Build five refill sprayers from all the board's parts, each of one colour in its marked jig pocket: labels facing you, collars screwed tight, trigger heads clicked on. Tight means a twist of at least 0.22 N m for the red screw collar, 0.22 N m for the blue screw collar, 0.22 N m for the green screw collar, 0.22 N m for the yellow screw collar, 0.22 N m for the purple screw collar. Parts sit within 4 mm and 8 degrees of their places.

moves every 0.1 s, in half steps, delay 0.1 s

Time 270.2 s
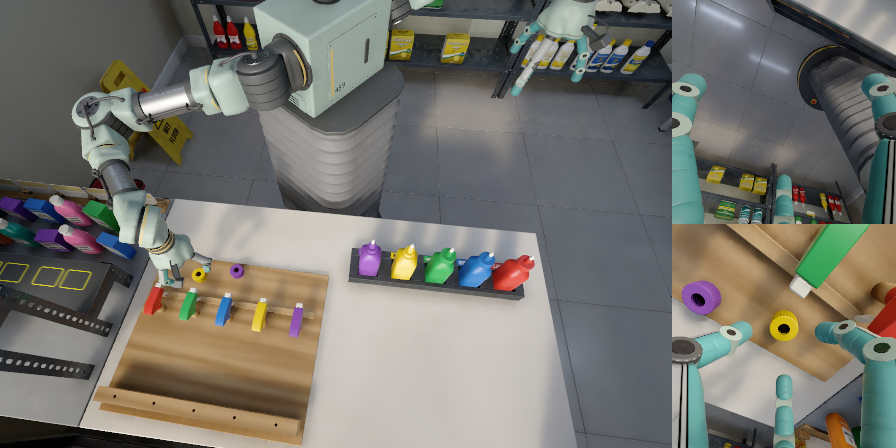C561 R401704330501600501400501505065t500459647i535520646m465520646e368635391 L604620409500600500431500428142t500582647i571459647m429459647e612577477

R500498504
hold
hold
hold
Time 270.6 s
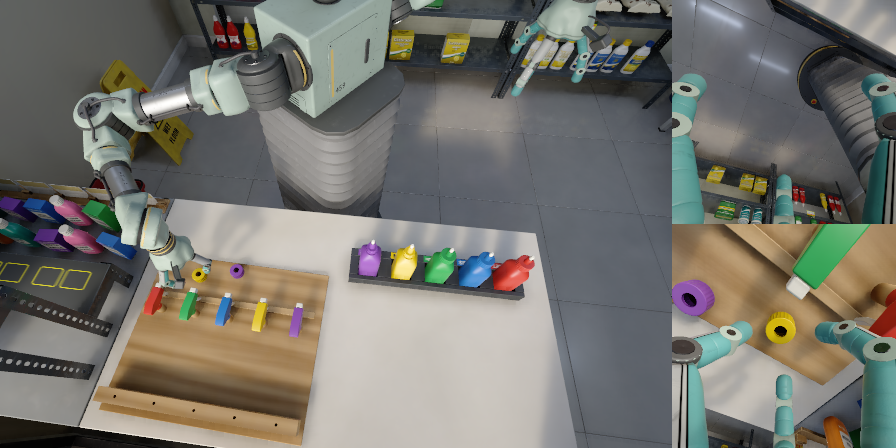C561 R400705330500600500400500504065t500459647i535520646m465520646e368635392 L604620409500600500431500428142t500582647i571459647m429459647e613577477

hold
R502496502
hold
hold
hold
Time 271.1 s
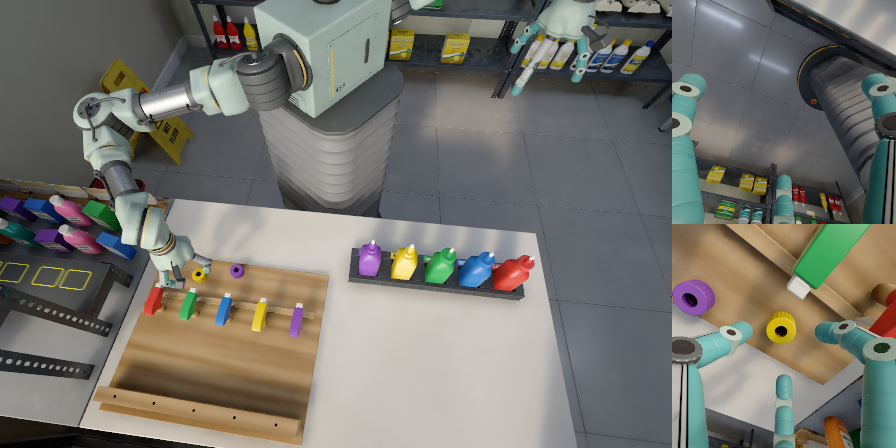C561 R401705330500600500400500504065t500459647i535520646m465520646e368635391 L604620409500600500431500428142t500582647i571459647m429459647e612577477

hold
R502516504t500509500i493496501m507496501
R504536504500498500500t500513500i490494501m510494501
R506552504t500513499i490494500m510494500
R506552504t500513500i489493500m511493500e506530494
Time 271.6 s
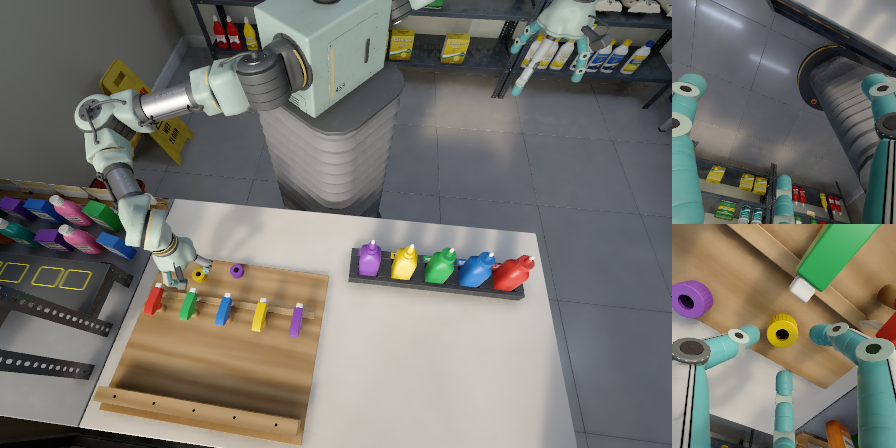C561 R401709330500600500400500504049t500468647i528516647m471517647e368636391 L604620409500600500431500428142t500582647i571459647m429459647e612577477

R504542504498498500500t500503499i496498499m504498499e506528498
R500530504t500508497i490494496m510494496e504520500
R500516504t500501500i498499500m502499500e504514498
R500508502t500507498i492495497m508495497
